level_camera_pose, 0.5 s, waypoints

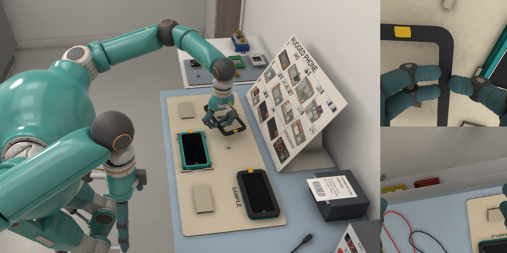R -133 624 430, 0 100 0, 1 0 100, 126, tips 0 -75 146, 12 74 147, -12 74 147. L 96 791 899, -1 100 4, -91 0 -41, 7, tips 0 14 130, 12 -11 130, -12 -11 130. Base. Camera 834, 0 66 75, 100 1 0
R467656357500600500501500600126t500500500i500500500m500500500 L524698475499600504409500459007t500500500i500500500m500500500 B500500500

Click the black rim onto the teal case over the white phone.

R467656358 L521697473496600501473500404000t500497498i500502500m500503499 B500501500
